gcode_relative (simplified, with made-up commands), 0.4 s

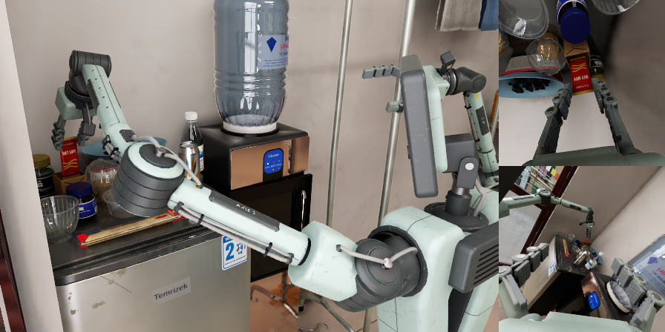R 362 -108 304, 35 93 -7, 86 -29 43, 116. L 732 487 183, 64 12 -76, -17 98 1, 40. Camera -274 661 467, 78 -52 -35, -55 -83 1

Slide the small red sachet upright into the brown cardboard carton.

T2 G91 G1 X-0.5 Y-0.1 Z-41.1 A0.0 B0.1 C-0.7 S38.9
